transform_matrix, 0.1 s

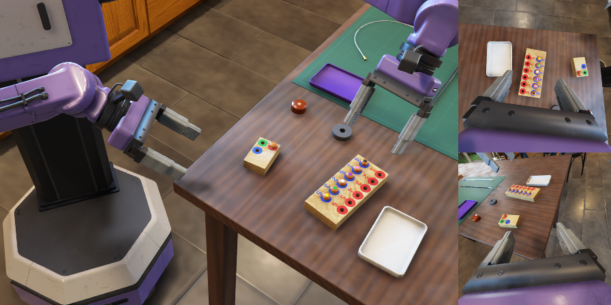R 425 238 896, 45 74 -50, 85 -52 0, 84. L 520 547 932, 25 -52 -82, -90 -43 0, 86. Camera 1019 105 1564, -63 23 -74, 33 94 1
right matrix: 0.262 0.853 0.451 0.425 0.426 -0.522 0.739 0.238 0.866 -0.001 -0.500 0.896; gripper: 0.084
left matrix: 0.349 -0.903 0.250 0.520 -0.740 -0.429 -0.518 0.547 0.575 -0.004 -0.818 0.932; gripper: 0.086

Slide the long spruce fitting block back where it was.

right matrix: 0.261 0.853 0.452 0.426 0.428 -0.522 0.738 0.238 0.865 0.001 -0.501 0.895
left matrix: 0.348 -0.905 0.246 0.516 -0.740 -0.426 -0.520 0.555 0.575 -0.001 -0.818 0.949
